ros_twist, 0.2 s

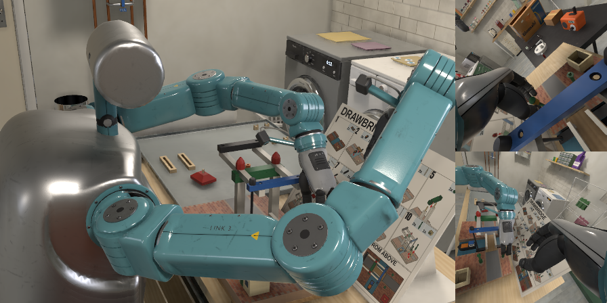R 507 -275 292, -27 27 -93, 71 71 0, 32, tips 15 23 124, 21 70 125, 4 70 125. L 488 -152 116, 0 0 -100, 1 100 0, 23, tips 15 -28 125, 21 -66 126, 4 -66 126. Base. Camera -45 -976 673, 36 85 -39, 92 -38 1

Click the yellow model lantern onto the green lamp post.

right_twist: {linear: {x: 0.000, y: 0.000, z: 0.000}, angular: {x: 0.00, y: 0.00, z: 0.00}}
right_gripper: {position: 0.032}
right_thumb: {thumb_x: 0.000, thumb_y: 0.000, thumb_z: 0.000}
right_index: {index_x: 0.000, index_y: 0.000, index_z: 0.000}
right_middle: {middle_x: 0.000, middle_y: 0.000, middle_z: 0.000}
left_twist: {linear: {x: 0.000, y: 0.000, z: 0.000}, angular: {x: 0.00, y: 0.00, z: 0.00}}
left_gripper: {position: 0.015}
left_thumb: {thumb_x: 0.000, thumb_y: -0.028, thumb_z: 0.000}
left_index: {index_x: 0.000, index_y: 0.023, index_z: 0.000}
left_middle: {middle_x: 0.000, middle_y: 0.024, middle_z: 0.001}
cmd_vel: {linear: {x: 0.000, y: 0.000}, angular: {z: 0.00}}
